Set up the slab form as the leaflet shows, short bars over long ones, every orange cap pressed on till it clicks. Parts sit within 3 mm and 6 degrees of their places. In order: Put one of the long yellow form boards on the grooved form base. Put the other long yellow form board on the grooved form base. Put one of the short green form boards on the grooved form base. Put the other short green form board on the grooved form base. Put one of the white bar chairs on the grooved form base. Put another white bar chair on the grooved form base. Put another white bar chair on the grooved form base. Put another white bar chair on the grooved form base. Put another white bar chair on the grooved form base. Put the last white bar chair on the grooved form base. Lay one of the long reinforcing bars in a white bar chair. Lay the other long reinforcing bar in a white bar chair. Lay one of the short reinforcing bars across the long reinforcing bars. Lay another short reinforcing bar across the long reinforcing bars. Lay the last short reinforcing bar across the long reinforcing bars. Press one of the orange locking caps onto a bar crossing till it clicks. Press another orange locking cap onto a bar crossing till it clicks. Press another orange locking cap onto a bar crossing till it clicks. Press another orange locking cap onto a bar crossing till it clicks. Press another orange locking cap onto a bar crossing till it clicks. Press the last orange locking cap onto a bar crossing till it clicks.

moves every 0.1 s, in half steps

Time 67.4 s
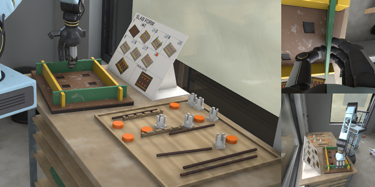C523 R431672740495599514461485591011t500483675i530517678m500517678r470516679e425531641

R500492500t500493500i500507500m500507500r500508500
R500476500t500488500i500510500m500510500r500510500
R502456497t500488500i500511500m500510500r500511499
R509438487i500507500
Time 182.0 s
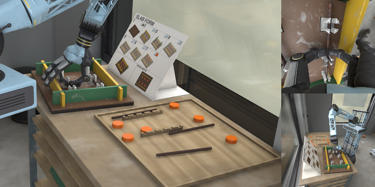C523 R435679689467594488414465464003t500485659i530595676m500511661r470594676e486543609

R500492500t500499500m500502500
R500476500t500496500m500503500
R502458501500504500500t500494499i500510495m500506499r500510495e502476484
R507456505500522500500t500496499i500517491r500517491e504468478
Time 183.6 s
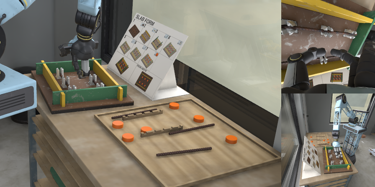C523 R445669701485593532461464585013t500481658i530618663m500517660r470618663e464512608

R507498517501560498500
R510498517501558498500
R511498515500556497500e405480540
R508498516498556499500
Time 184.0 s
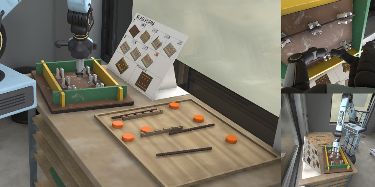C523 R448668705500593536499464593013t500481658i530619662m500517660r470619662e445506616

R510500517500558500500
R509500519500556497500e394500542
R509500519500556497500e395506540
R510500517500560497500e392512541
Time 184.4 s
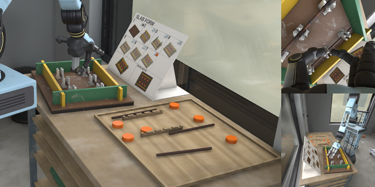C523 R451668709514593533539464585013t500481658i530619662m500517660r470619662e425506624

R509500519498562499500e395520540
R510500520498564499500e395528540
R512500521498564496500e398536540
R510500520498560496500e407542537
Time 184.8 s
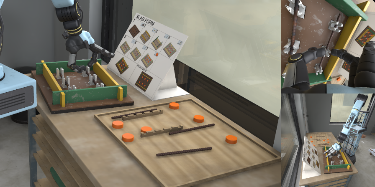C523 R454668713528593523574464557013t500481658i530619662m500517660r470619662e405511632

R508502516500552497500
R506502512498538499500
R504500508498524499500
R503500502498512499500
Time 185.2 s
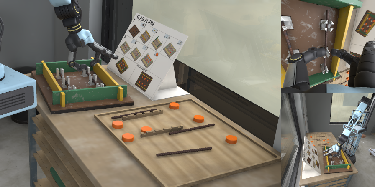C523 R456668715532594514586465536013t500481658i530619662m500517660r470619662e395517636

hold
hold
hold
hold
R506518499501500498500t500498500m500501500
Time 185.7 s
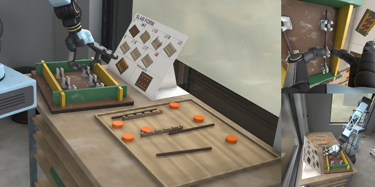C523 R456668715533593514586464536013t500481658i530619662m500517660r470619662e394518637

R512534501
R512542501m500501500
R507538500
R504534498
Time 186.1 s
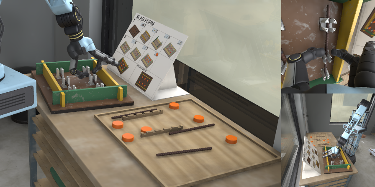C523 R458677715533593514586464536016t500479658i530619662m500518660r470619662e395524640

R502528501
R503518500
hold
R500498500
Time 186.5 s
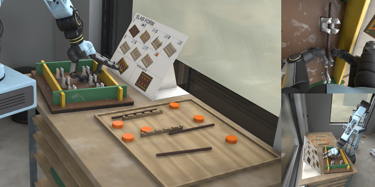C523 R458680715533593514586464536016t500479658i530619662m500518660r470619662e395527642

hold
Rt500502500m500498500
Rt500505500m500495500
hold
Rt500504500m500495500
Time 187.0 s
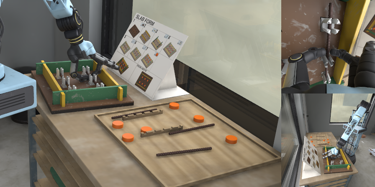C523 R458680715534593514586464536009t500483658i530619662m500515660r470619662e395527642

Rt500504500m500495500
Rm500498500
Rt500502498i500505496m500494496r500505495
Rt500510493i500502498m500481487r500502498
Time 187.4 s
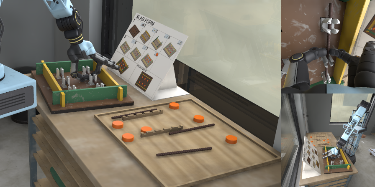C523 R458680715534593514586464536004t500485658i530619662m500512660r470619662e395527642

Rt500517488i500498502m500471478r500498501
Rt500518488i500494505m500471478r500495504
Rt500519487i500493505m500469477r500495503
Rt500520487i500493505r500497502
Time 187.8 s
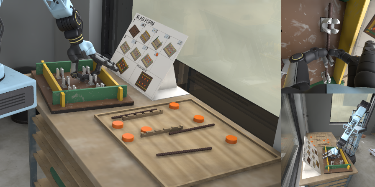C523 R458680715534593514586464536001t500486657i530615666m500510659r470611668e395527642

Ri500495504m500469476r500498501
Ri500494504
Ri500496503r500502499
Ri500499501m500468475
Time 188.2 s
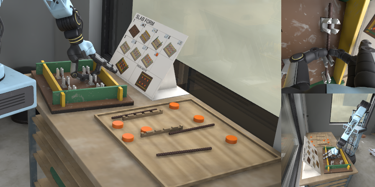C523 R458680715534593514586464536001t500486657i530605672m500511660r470604673e395527642

hold
R500500503
hold
R499500504
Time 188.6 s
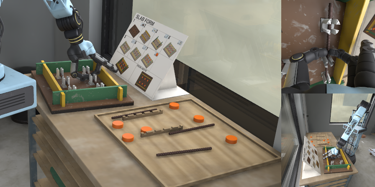C523 R458679716534593514586464536001t500486657i530608670m500510660r470607671e395527642

R499500502500500500500
hold
hold
Rt500510494m500482489
R500498500t500500499m500499500r500501500
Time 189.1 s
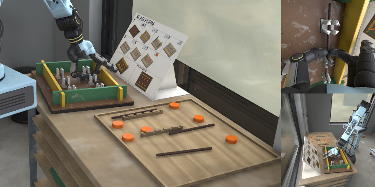C523 R458679716534593514586464535001t500486657i530608670m500510660r470607671e395527642

Rt500499500m500500501
R500498500m500501500
R501498498t500499500
R501492498t500499500m500501500r500499501
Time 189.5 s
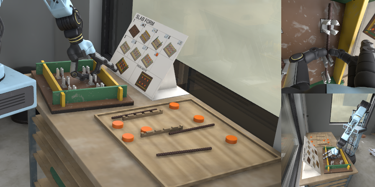C523 R458679716534593514586464536004t500485657i530608670m500512660r470607671e395526641

R500474500t500495500i500501499m500505500r500500501
R500452500t500494500i500508494m500506500r500509494
R501428498t500496500i500512491r500508494
R505414496500498500500t500499501i500511491m500502500r500514489
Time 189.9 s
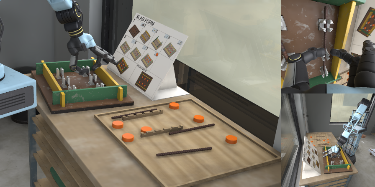C523 R458669716534593515586463536014t500480657i530614666m500517660r470612668e395520638

R526426474499488502500i500509492
R549454449497476505500i500506495
R568482433495470507500t500501500e591448455
R572502426497466508500i500502498r500505496e594462459
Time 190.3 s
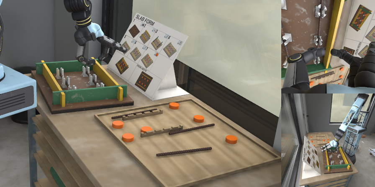C523 R467658707529594518580466549014t500480658i530624657m500517660r470621661e406507628

R568510428497466508500e594472461
R568510428495468507500i500501499e595478460
R568508428495468507500i500503497e597482457
R568510428497466505500e599486455
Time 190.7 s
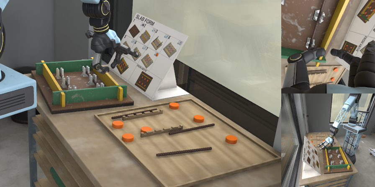C523 R481661691520596521567471568014t500480658i530622660m500517660r470624657e426502620

R570510430497466505500i500504496e598490452
R571510428494466505500e594496452
R572510426494466505500e587500451
R571510428495466504500e576504456
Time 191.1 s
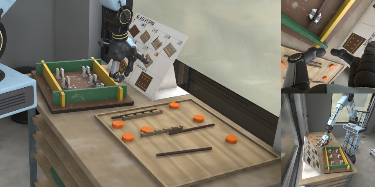C523 R497663676512597521548476584014t500480658i530622660m500517660r470625657e446500610

R571510428495466504500e574506455
R572510426493464503500
R577510423493464503500
R577510420493464503500
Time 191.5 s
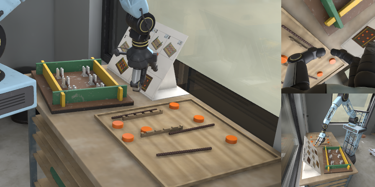C523 R512665660505598519524481595014t500480658i530622660m500517660r470625657e462502599

R576510421493464503500
R576510424493464500500
R576512421493464500500
R576510421493464500500
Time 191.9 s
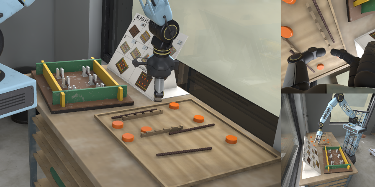C523 R529668643500599514497486599014t500480658i530622660m500517660r470625657e477506587

R576510421493464500500
R575510423491466499500
R574510425492466497500e537522465
R568512428494468498500e535522468
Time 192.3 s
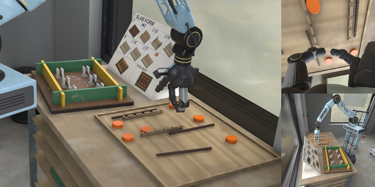C523 R545670626497600508470491595014t500480658i530622660m500517660r470625657e487511577

R560510437494472498500e530520468
R544506455495478497500e522514476
R528504471497486498500e512508487
R513500485498494499500
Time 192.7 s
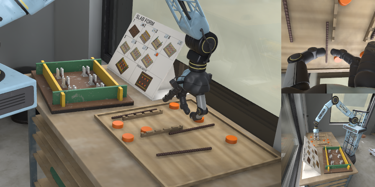C523 R555672616497600505454495588014t500480658i530622660m500517660r470625657e493514572

hold
R500500500
hold
hold
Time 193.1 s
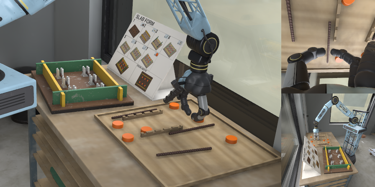C523 R555672615498600504453495588014t500480658i530622660m500517660r470625657e493514571

R505512506t500498500m500502500
R511526513500498500500t500497500m500503500
R514538515
R512542514
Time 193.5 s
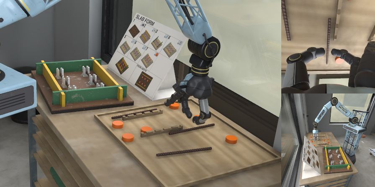C523 R557677617497600504452495588018t500478658i530622660m500519660r470625657e496519573

R507540510
R505536506
R502530501
R500524500
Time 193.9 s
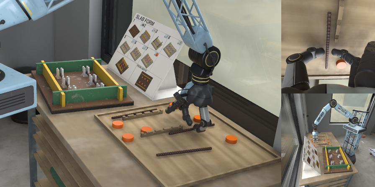C523 R559685619497600504452495588019t500478658i530622660m500520660r470625657e499526575

R500514500
hold
R500500500
hold
Rt500503500i500503497m500498499
Rt500506500m500495499
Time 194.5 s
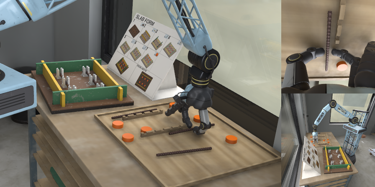C523 R559686619498600504452495588018t500478658i530622660m500520660r470625657e499527576

Rm500495500
Rm500495500
Rt500503500m500495500
Rt500503500m500495500
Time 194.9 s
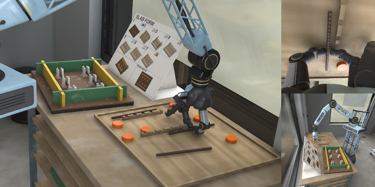C523 R559686619498600504452495588007t500484658i530621661m500514660r470625657e499527576

Rt500503500m500495500
Rt500502498m500495497r500499500
Ri500502498m500496497r500497502
Rt500503498i500501499m500495497r500496503
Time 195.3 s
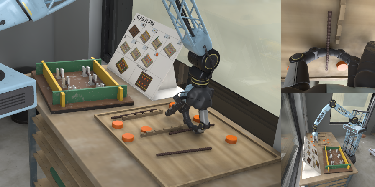C523 R559686619498600504452495588003t500485657i530620661m500511659r470623658e499527576

Rr500497503
Rm500496499r500497503
hold
hold
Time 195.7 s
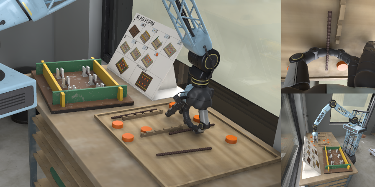C523 R559686619498600504452495588003t500485657i530619662m500511660r470619661e499527576

R500500500
R500498500
Ri500502498r500499501
R500494500
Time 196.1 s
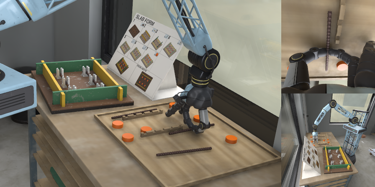C523 R559686619497600504452495588003t500485657i530618663m500511660r470619662e499527576

R500476500t500504498i500502498m500494497r500498501
R500454500
R498438499t500505498i500503498m500493496r500498501
R492432504m500492496r500498501
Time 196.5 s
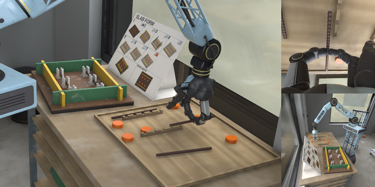C523 R558676619498600505452495588002t500485658i530617663m500511660r470616664e496521574

R464446526t500506497m500491495r500498502
R435466549503500502500i500501499m500490495
R417482564503502502500t500507496i500499500m500489494r500498501
R413488566505502503500
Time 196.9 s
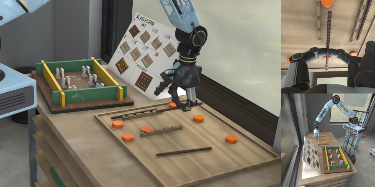C523 R544669629497600507453493588002t500485658i530618663m500510660r470613666e489512576

R412492568505502503500t500508496i500496503m500487493r500498501
R413492566505502503500t500509495i500495504m500487492r500499501e460480535
R412492568505502503500e459480537
R411492566505502503500t500510495i500496503m500485491r500498501e462482532
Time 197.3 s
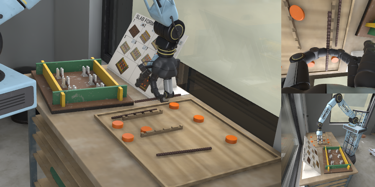C523 R525667644495599510455488589002t500485658i530613666m500510660r470612666e480507584

R413490566505502503500e465484529
R413492566505502503500t500510494i500498501m500484490r500498501e465486529
R413492566505502503500t500511493i500498501m500483489r500499501e463486530
R412492565505502503500e463488530
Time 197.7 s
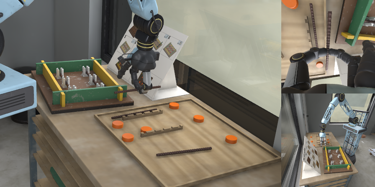C523 R506666658493599514457485589002t500486658i530610668m500511661r470610668e472504591

R412490565506502502500i500498501m500481488r500498502e463490530
R412492565506502502500
R413492566505502503500t500512492i500498501m500480487r500498502
R413492566505502503500
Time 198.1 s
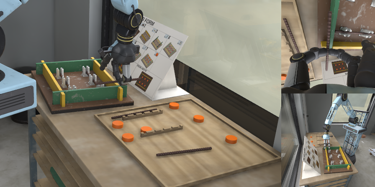C523 R487664672492598517459481589002t500486658i530608669m500510661r470609669e464502598

R413492566506502502500t500513491i500498501m500479485r500498501
R412490565506502502500
R412490565505502503500t500514491i500498501m500477485
R413492566505502503500i500498501m500477484r500498501
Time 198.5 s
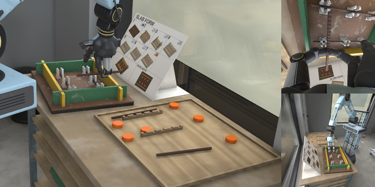C523 R468662687491597521461477589002t500486658i530606670m500510661r470606670e454501605

R413492566506502502500t500515490m500476483
R415494564506502502500
R423504556t500516489i500498501m500475482r500498501
R437518546503502502500
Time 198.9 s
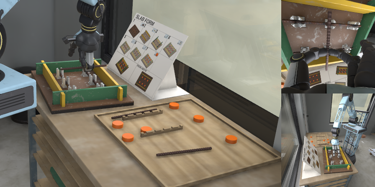C523 R450663700490597524462474589002t500486658i530604671m500510661r470604671e445503613

R463528528t500517489i500498502m500474481r500498501
R486530510t500517488i500498502m500473480r500498501
R499520502
Rt500518488i500497501m500472479r500498501
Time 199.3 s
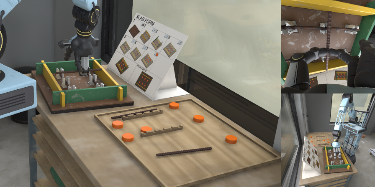C523 R447668702489596525463473589001t500486659i530602673m500510661r470603672e443507618

hold
R501498498t500519487i500498501m500471478r500497501
Rt500519486i500499501m500470476r500497501
hold
Ri500498501m500469475r500499501
hold
R500500500t500520485i500498501m500468474r500498501
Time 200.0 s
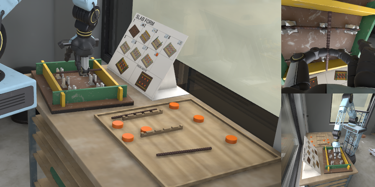C523 R447668702489596525463473589001t500486659i530599675m500511661r470599674e444507617

R498506499
R497512498503502500500t500521484i500498501m500467473r500497501
R498518499
R500520500i500497501m500467472r500498501
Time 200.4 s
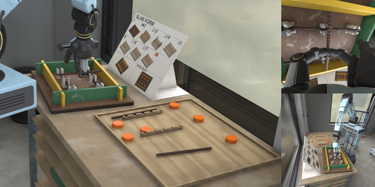C523 R447670702490596526464472589001t500486659i530597675m500511661r470596675e444508618

R500522500
R500522500
R500518500
R500514500
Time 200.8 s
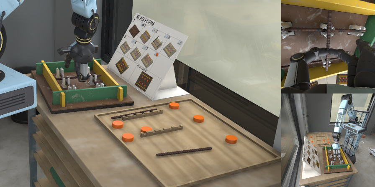C523 R447675702490596526464472589001t500486659i530594676m500511661r470595676e446512620

R500510500
R500508500
hold
hold
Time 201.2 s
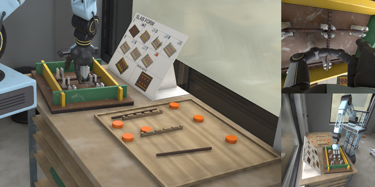C523 R447677702490596526464472589001t500486658i530594676m500511661r470595676e446513621

R501502498
R503502500
hold
hold
hold
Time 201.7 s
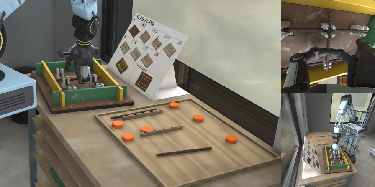C523 R447677702490596526464472589001t500486658i530594676m500511661r470595676e446513621

Rt500511493m500481488
R500500500t500500499m500499500
Rt500499500m500501500
R500498500t500499500
Rt500499500m500501500
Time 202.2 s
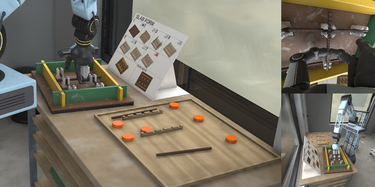C523 R447677702490596526464472589003t500485658i530594676m500512661r470595676e446513621

R500494500t500498500m500501500
R500476500t500495500i500502499m500505500r500502499
R502454497t500492500i500515492m500508500r500514493e480468483
R510436485498500499500t500494500i500517491r500520489e479454470
